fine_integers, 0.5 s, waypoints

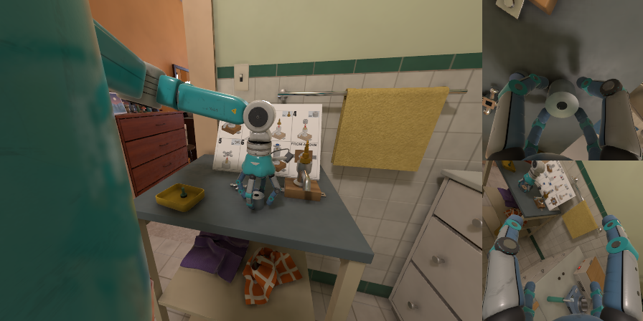R 382 -350 473, 42 82 -40, 91 -41 11, 126, tips 0 -73 123, 72 0 123, 0 72 123, -72 0 123. L 383 358 27, -1 0 -100, 47 -88 0, 55, tips 0 34 123, 34 0 123, 0 -34 123, -34 0 123. Head 55 19. Camera 130 76 267, 55 77 -33, 81 -58 0
38194,-34960,47324,-18632,-13027,-13075,12610,0,-7257,12321,7237,0,12328,0,7236,12329,-7238,0,12328,38320,35817,2669,-30451,-7590,109,5483,0,3413,12323,3403,0,12327,0,-3410,12322,-3384,0,12337,9523,3397

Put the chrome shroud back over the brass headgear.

38199,-34958,47325,-18635,-13022,-13076,12610,0,-7253,12323,7235,0,12329,0,7235,12329,-7235,0,12329,38359,35853,2605,-30413,-7724,117,4090,0,2580,12324,2627,0,12330,0,-2633,12325,-2505,0,12338,9516,3394
